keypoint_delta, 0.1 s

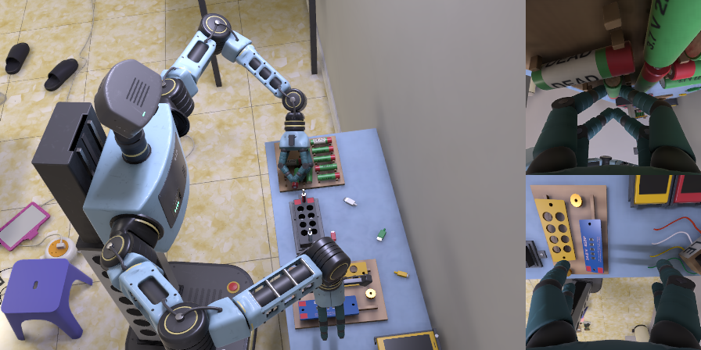R 35 1257 566, 0 100 0, 8 0 -100, 112, tips 19 -66 131, 19 66 131, -19 66 131, -19 -66 131. L -32 1375 1021, -5 64 -77, 98 -12 -17, 12, tips 18 13 130, 19 -14 130, -19 -5 130, -19 5 130. Base. Camera 1411, -7 80 60, 100 9 0

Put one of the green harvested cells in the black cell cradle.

R500500500t500500500i500500500m500500500r500500500 L500491499489502504512499500t500484492i500526486m500524484r500476484 B500500500
